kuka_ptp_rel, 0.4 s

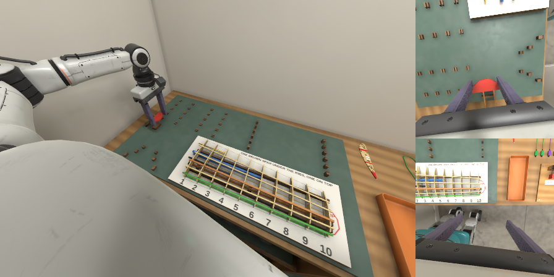R joints 132 63 -95 126 -55 104 -114, 300 -250 291, 0 1 -100, 0 -100 -1, 128. L joints 84 81 -87 91 89 -87 -70, 419 514 85, 1 1 -100, -98 -18 -1, 71. Torso joints 397. Base. Head 34 49. Camera 134 44 504, 55 37 -75, 56 -83 0

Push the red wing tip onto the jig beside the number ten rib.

R: PTP_REL {A1 -0.04, A2 0.02, A3 -0.03, A4 0.11, A5 -0.05, A6 -0.08, A7 0.05}
L: PTP_REL {A1 3.76, A2 -7.18, A3 -3.42, A4 7.67, A5 0.24, A6 -0.65, A7 20.27}
L: GRIP(65.1)
